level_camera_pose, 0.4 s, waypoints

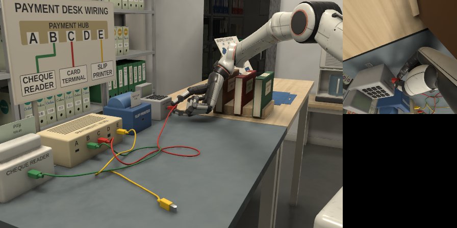R 17 304 1219, -98 19 -11, 20 96 -17, 0, tips 21 61 176, 22 90 178, 9 64 89, -14 61 79, -31 59 72. Base. Camera 1223, 0 27 96, 100 0 0
R504576555402519489520596483000t500500500i500500500m500500500r500500500l500500500 B500500500

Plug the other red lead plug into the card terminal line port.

R504576555402518489520596483000t504522491i504477492l501500500
